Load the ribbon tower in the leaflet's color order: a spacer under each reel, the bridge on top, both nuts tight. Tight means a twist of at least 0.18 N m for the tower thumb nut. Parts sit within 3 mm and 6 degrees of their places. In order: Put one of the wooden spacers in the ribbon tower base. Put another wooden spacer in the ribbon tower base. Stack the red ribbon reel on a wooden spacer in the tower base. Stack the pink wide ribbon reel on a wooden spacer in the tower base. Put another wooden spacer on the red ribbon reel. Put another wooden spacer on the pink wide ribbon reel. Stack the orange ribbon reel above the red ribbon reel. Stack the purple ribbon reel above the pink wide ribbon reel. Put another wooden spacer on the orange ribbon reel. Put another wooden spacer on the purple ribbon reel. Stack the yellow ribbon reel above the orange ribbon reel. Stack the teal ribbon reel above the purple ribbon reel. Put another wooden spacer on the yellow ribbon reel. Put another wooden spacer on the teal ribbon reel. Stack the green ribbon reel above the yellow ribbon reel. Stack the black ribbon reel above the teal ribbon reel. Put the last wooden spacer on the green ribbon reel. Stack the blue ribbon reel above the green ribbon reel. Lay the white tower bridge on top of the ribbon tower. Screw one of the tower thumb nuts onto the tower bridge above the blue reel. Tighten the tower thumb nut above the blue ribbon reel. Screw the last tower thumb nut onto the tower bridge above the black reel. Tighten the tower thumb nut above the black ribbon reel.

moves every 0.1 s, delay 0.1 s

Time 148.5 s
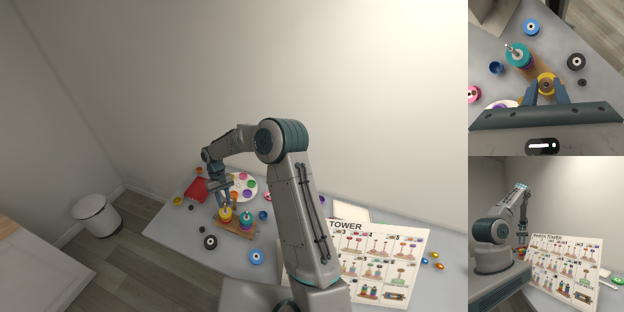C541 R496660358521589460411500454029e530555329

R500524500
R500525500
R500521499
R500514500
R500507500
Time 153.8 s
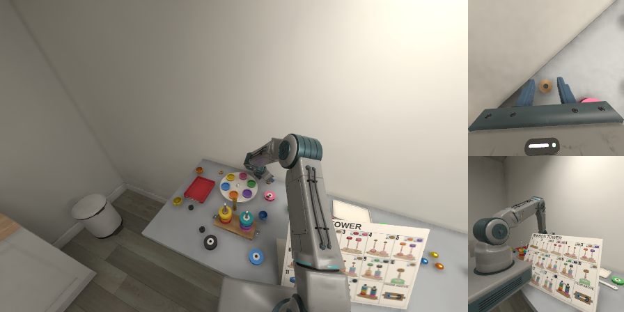C541 R557686420551581528548500412042e551577344

R500516501
R500511500
R500506500
hold
hold
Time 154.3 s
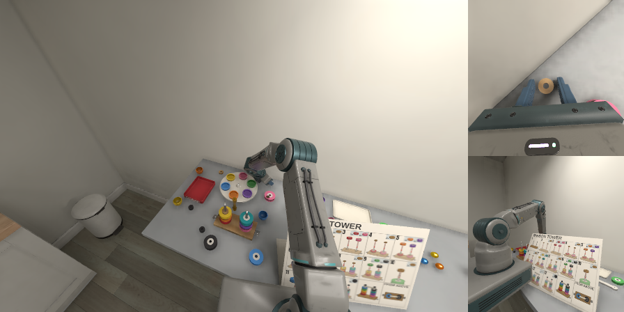C541 R557692421551581528548500412042e550582346

hold
R500500500500500500460
R500500500500500500460
R500500500500500500460
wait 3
R500496500
R500491499
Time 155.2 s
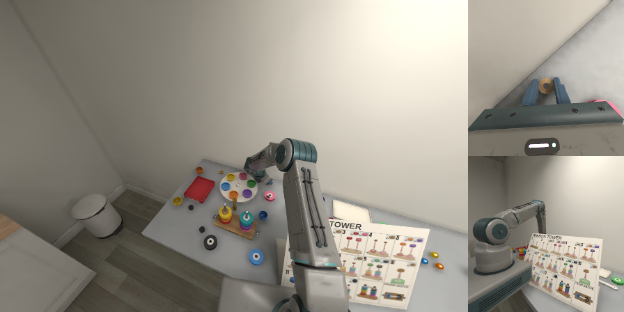C541 R557692421551581528548500412029e550582347

R497484493500503500500
R492478483500508500500
R485474472500514500500
R481472465500517500500e492477489
R480472462499519500500
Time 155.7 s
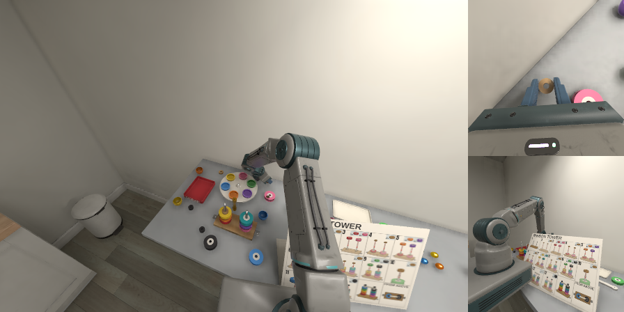C541 R554684415554581524539501408029e548575343

R480473461499520500500
R479474461499520499500
R479475460499520499500
R480475461499520500500
R480476460500520500500
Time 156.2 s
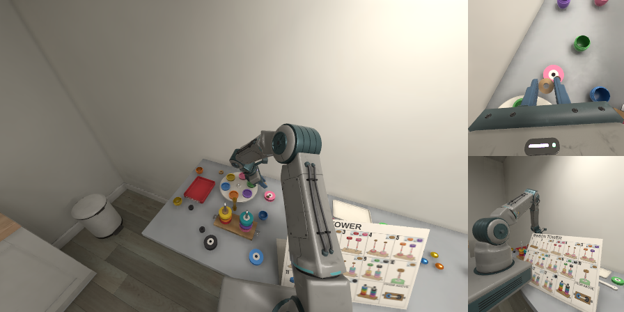C541 R544671395559581505507500400029e543564337

R480477460500520500500
R479478460499519499500
R480479461499519500500
R479480461499520500500
R479481460499520500500
